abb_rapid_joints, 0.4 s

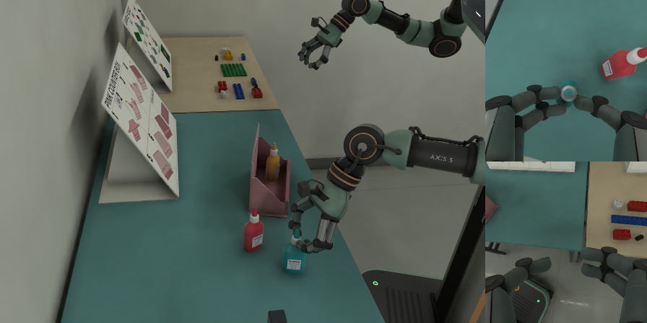R joints -5 27 121 39 -75 77, 501 -250 1026, 54 30 -78, 48 -88 -1, 36, tips 0 -27 129, 12 26 131, -12 26 130. L joints -15 43 106 21 -67 137, 447 477 923, 40 25 -88, 53 -85 0, 11, tips 0 18 130, 12 -14 131, -12 -7 130. Torso joints 852. Base. Camera 445 1146 1525, 15 -83 -53, -98 -20 3
T_ROB_R: MoveAbsJ [-4.8,26.7,120.5,38.5,-75.0,76.6], vmax, fine, tool0;
T_ROB_R: g_MoveTo 35.8;
T_ROB_R: Set_thumb [0.0,-26.8,129.1];
T_ROB_R: Set_index [11.5,25.9,130.6];
T_ROB_R: Set_middle [-11.5,26.2,130.3];
T_ROB_L: MoveAbsJ [-14.7,43.4,106.0,21.4,-67.2,137.3], vmax, fine, tool0;
T_ROB_L: g_MoveTo 11.1;
T_ROB_L: Set_thumb [0.0,17.8,129.7];
T_ROB_L: Set_index [11.5,-14.1,130.9];
T_ROB_L: Set_middle [-11.5,-6.5,130.5];
Set_torso [852.3];
Set_base [0.0,0.0,0.0];

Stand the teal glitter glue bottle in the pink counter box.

T_ROB_R: g_MoveTo 36.0;
T_ROB_R: Set_thumb [0.0,-26.4,129.1];
T_ROB_R: Set_index [11.5,25.6,130.4];
T_ROB_R: Set_middle [-11.5,25.5,130.3];
T_ROB_L: MoveAbsJ [-14.6,43.4,106.1,21.4,-67.3,137.3], vmax, fine, tool0;
T_ROB_L: g_MoveTo 0.0;
T_ROB_L: Set_thumb [0.0,10.4,126.7];
T_ROB_L: Set_index [11.5,-9.1,128.8];
T_ROB_L: Set_middle [-11.5,-3.6,128.3];
